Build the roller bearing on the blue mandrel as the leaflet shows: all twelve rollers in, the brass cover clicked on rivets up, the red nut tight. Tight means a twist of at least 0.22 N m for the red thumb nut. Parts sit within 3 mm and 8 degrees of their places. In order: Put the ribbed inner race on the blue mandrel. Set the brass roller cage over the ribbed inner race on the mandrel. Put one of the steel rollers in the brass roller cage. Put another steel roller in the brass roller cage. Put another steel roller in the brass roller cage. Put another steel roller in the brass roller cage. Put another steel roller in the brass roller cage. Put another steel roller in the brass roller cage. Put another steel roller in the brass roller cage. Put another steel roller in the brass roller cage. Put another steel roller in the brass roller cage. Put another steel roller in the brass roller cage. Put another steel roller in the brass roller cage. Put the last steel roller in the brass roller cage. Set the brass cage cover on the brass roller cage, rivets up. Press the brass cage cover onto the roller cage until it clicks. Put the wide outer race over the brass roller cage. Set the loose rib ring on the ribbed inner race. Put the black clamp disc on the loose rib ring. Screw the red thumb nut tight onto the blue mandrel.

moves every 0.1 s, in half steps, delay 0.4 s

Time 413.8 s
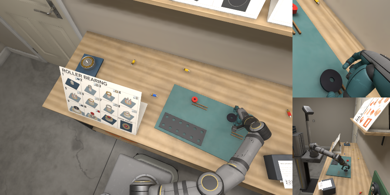C569 R605742311491600501515500599037t513505595i513573596m505537562e551687232

hold
R498502501t500502497i500498497
Rt500504495i500495495
R500504500t500504496
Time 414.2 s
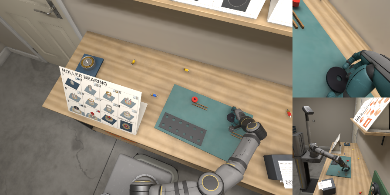C569 R605746312491600501515500599037t513505595i513573596m505537562e552689231

R500504500t500505498i500496498
Rt500505499i500496499
Ri500495500
Rt500500501i500498499
R500502500t500502500i501496499m500500498
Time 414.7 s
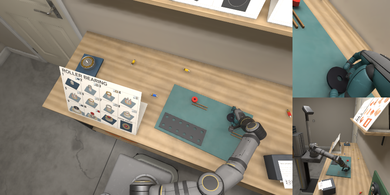C569 R605746312491600501515500599030t513510591i513568591m505537562e552689231

Rt500503500m500500497
Rt500506498i501494499
Rm500500497
Rt500505499
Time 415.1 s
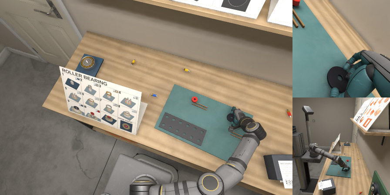C569 R605747312491600501515500599029t513511591i513567591m505537562e552689231

Rm500500497
hold
hold
R498498501m500500498
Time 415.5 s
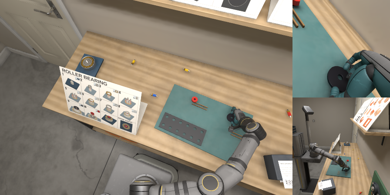C569 R605747311491600501515500599027t513513591i513567591m505537558e552689231

R498494501
R498486501
R500476500m500500498
R500456500
R501434502502502499500
R500406500503520500500
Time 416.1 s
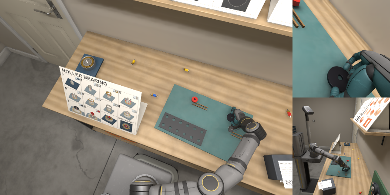C569 R605746312491600501515500599027t513512591i513567591m505537555e552689231

R498384501504540502500
R490374503507560502500
R479378510508570503500
R463394518508576503500
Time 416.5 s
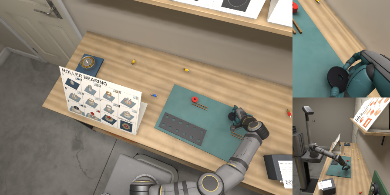C569 R605738312491600502517500599027t513512591i513567591m505537553e551685231

R447414527510578505500e419384504
R433436536511580504500e403390522
R424452541511580504500e395400540
R417464545511580504500
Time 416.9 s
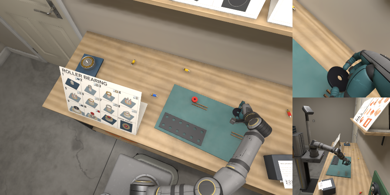C569 R603720313492599508547497588027t513512591i513567591m505537553e544668227

R416468546511580504500
R414468547511580504500
R412466548511580504500
R408466552510580502500
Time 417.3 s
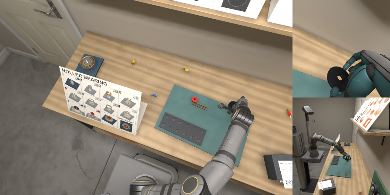C569 R592712319494599515578495562027t513512591i513567591m505537553e529653232

R402464555510580502500
R394462561508576501500
R390462562508568501500
R399468557506548500500
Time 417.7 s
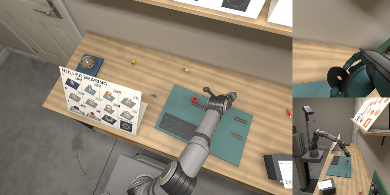C569 R580708326500598522596495526027t513512591i513567591m505537553e515646242

R418476546
R447484530
hold
hold
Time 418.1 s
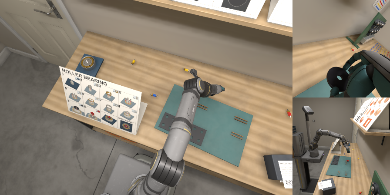C569 R564702336507597525599495490027t513512591i513567591m505537553e509647251

hold
hold
hold
hold
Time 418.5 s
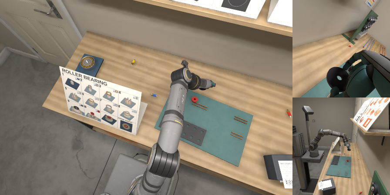C569 R558700339509597525599495485027t513512591i513567591m505537553e508648254

B500503500
B500509500
B500517500
B500525500
B500532500
B501539500
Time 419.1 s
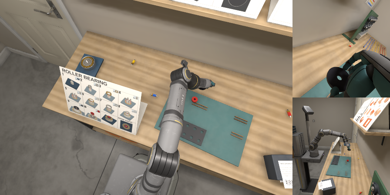C569 R557700340509597525599495485027t513512591i513567591m505537553e507648254

B501545500
B500551499
B500556499
B500561500
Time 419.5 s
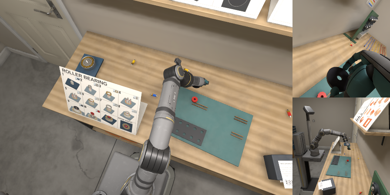C569 R547700344509597525599495485027t513512591i513567591m505537553e495648259

B501566500
B501570500
B501574499
B500576499
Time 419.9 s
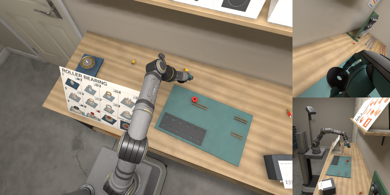C569 R528700351509597525599495485027t513512591i513567591m505537553e475648267

B500578499
B501579500
B501579500
B501579500
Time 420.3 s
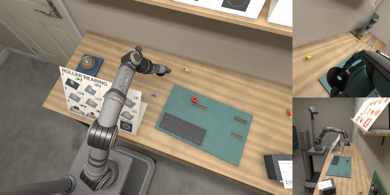C569 R502700362509597525599495485027t513512591i513567591m505537553e448648277

B500578500
B501577499
B501574499
B501571500
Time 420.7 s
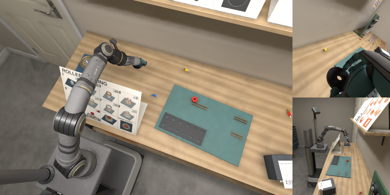C569 R473700373509597524599495484027t513512591i513567591m505537553e419648289

B500567500
R502498499 B500563500
B500558499
B501553500
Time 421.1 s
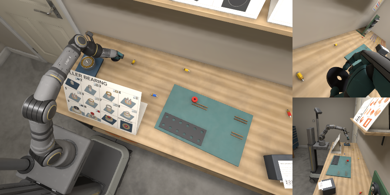C569 R445700384509597524599495484027t513512591i513567591m505537553e392648300

B501547500
B500541500
B500534499
B500527500
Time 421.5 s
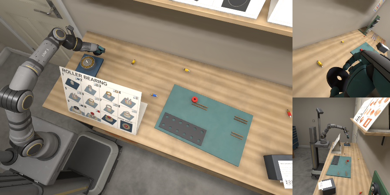C569 R422700393509597524599495484027t513512591i513567591m505537553e370648309

B500520500
B500512500
hold
hold
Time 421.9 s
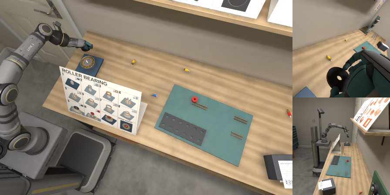C569 R407700399509597524599495484027t513512591i513567591m505537553e356648314

hold
Rt501504500m500501499
hold
hold
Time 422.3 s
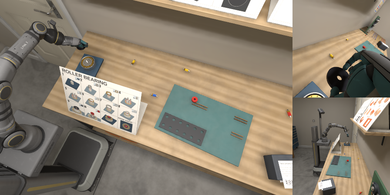C569 R404700401509597524599495484027t513512591i513567591m505537553e353648315

R500502500
R496522498
R490544498
R486566499
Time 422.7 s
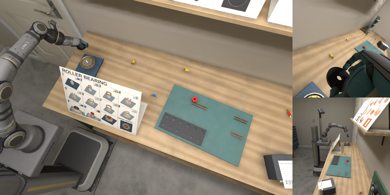C569 R404700401509597524599495484028t514512591i513566591m505538552e354648315

R483576499
R482582497
R482584497
R482580497
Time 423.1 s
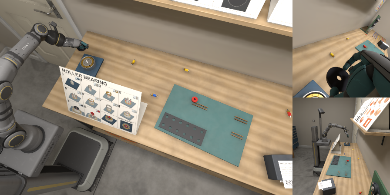C569 R403705401509597524599495484028t514512591i513566591m505538552e353648315

R485572497
R489550496
R493530498
hold
